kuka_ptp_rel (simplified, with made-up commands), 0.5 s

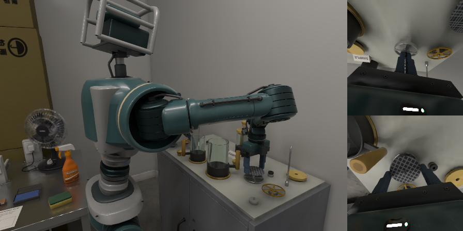R joints 98 29 -119 84 -80 67 -38, 517 -162 63, 0 0 -100, 100 -3 0, 79. L joints 97 60 -124 118 -133 46 67, 480 248 58, 52 -11 -85, 20 98 0, 4. Torso joints 483. Base. Camera -146 -695 487, 46 86 -23, 88 -48 -2

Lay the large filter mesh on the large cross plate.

R: PTP_REL {A1 -0.70, A2 -0.12, A3 -0.13, A4 -0.28, A5 -0.47, A6 -0.78, A7 -0.02}
R: GRIP(74.2)
L: PTP_REL {A1 -1.27, A2 -0.19, A3 0.05, A4 -0.66, A5 -1.20, A6 -0.64, A7 0.53}
L: GRIP(0.0)
